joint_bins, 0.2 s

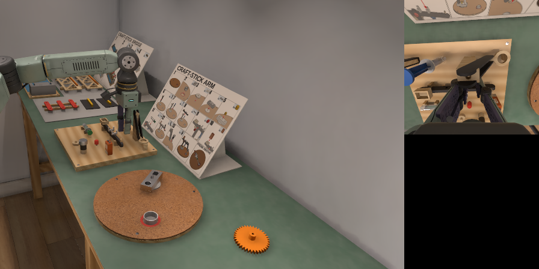R joints -59 95 81 92 84 98 166, 755 122 56, 0 0 -100, -34 -94 0, 14. Torso joints 608. Base. Camera 82 -665 560, 74 51 -44, 61 -78 13

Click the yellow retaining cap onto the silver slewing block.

127 131 125 130 124 131 123 17 128 128 128 128
